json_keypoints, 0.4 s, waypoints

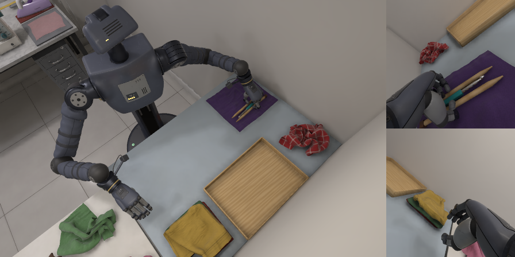R 585 -176 922, 46 20 -86, 79 35 50, 35, tips 16 22 124, 21 72 125, 4 72 125, -12 72 121, -27 75 109. L 352 502 812, 3 0 -100, -97 -24 -3, 12, tips 18 -28 106, 17 -66 107, 6 -44 72, -10 -41 62, -22 -39 57. Base. Camera 844 -22 1835, -45 17 -88, 47 88 -8
{"right": {"points": [529.6, -200.7, 1025.7, 563.0, -185.8, 908.2, 606.5, -166.7, 935.8], "thumb": [15.6, 21.9, 124.2], "index": [21.2, 71.9, 125.4], "middle": [3.9, 71.7, 124.9], "ring": [-12.2, 72.2, 121.2], "little": [-27.4, 74.5, 109.4]}, "left": {"points": [348.4, 501.5, 931.6, 337.0, 498.1, 811.1, 367.8, 505.9, 812.2], "thumb": [17.7, -28.0, 106.4], "index": [17.4, -65.8, 107.5], "middle": [5.9, -43.8, 72.3], "ring": [-9.7, -40.6, 62.0], "little": [-21.6, -38.8, 57.2]}, "base": [0.0, 0.0, 0.000]}

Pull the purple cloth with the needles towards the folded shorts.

{"right": {"points": [529.4, -200.7, 1025.4, 562.7, -185.9, 907.8, 606.5, -166.7, 935.6], "thumb": [15.5, 21.9, 124.2], "index": [21.2, 72.1, 125.3], "middle": [3.9, 71.7, 125.0], "little": [-27.6, 74.2, 109.6]}, "left": {"points": [348.0, 500.2, 935.4, 336.6, 496.8, 815.0, 367.3, 504.6, 816.0], "thumb": [17.6, -28.1, 106.4], "index": [17.4, -65.4, 107.3], "middle": [5.7, -44.0, 73.7], "ring": [-9.7, -40.6, 65.1], "little": [-21.2, -39.2, 58.8]}}
